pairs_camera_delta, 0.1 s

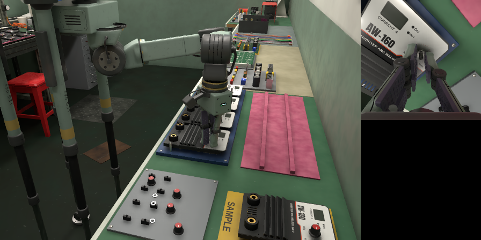R 85 52 810, 0 89 45, 45 40 -80, 11. Base. Camera 1264, 0 -89 -45

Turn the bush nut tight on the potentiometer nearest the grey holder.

position x=+0 y=+0 z=+3 rotation rx=+0.1 ry=+27.2 rz=+13.7 grip=-1 | base forward=+0 left=+0 turn_left=+0.0
